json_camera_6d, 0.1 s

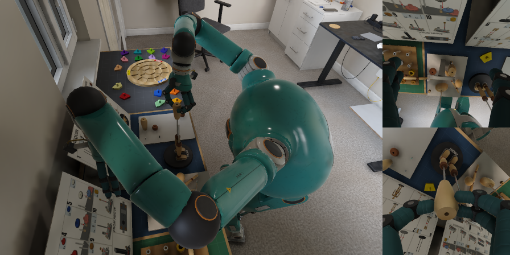R -52 -67 806, -13 79 60, 77 46 -44, 24, tips 0 -23 129, 12 19 131, -12 18 131. L -217 113 610, -4 68 73, -22 -72 66, 126, tips 0 75 145, 12 -74 147, -12 -74 147. Base. Camera 822, 4 -68 -73
{"right": {"position": [-0.052, -0.067, 0.806], "rotation": [0.626, -0.406, 0.665, 0.769, 0.464, -0.440], "gripper": 0.024, "thumb": [0.000, -0.023, 0.129], "index": [0.012, 0.019, 0.131], "middle": [-0.012, 0.018, 0.131]}, "left": {"position": [-0.217, 0.113, 0.610], "rotation": [-0.975, 0.134, -0.179, -0.220, -0.722, 0.656], "gripper": 0.126, "thumb": [0.000, 0.075, 0.145], "index": [0.012, -0.074, 0.147], "middle": [-0.012, -0.074, 0.147]}, "base": [0.000, 0.000, 0.000]}

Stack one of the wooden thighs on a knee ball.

{"right": {"position": [-0.053, -0.061, 0.812], "rotation": [0.626, -0.406, 0.666, 0.769, 0.464, -0.440], "gripper": 0.010, "thumb": [0.000, -0.019, 0.128], "index": [0.012, 0.016, 0.130], "middle": [-0.012, 0.016, 0.129]}, "left": {"position": [-0.217, 0.113, 0.610], "rotation": [-0.975, 0.134, -0.179, -0.220, -0.722, 0.656], "gripper": 0.126, "thumb": [0.000, 0.075, 0.145], "index": [0.012, -0.074, 0.147], "middle": [-0.012, -0.074, 0.147]}, "base": [0.000, 0.000, 0.000]}
